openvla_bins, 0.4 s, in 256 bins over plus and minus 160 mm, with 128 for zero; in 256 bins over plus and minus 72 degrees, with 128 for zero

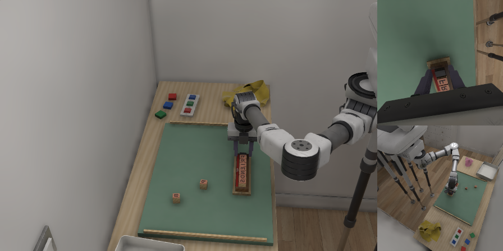R 197 97 1585, 5 78 62, 99 4 -12, 40. Base. Camera 1980, -4 -78 -62

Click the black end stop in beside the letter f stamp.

131 84 91 128 128 128 92 128 128 128
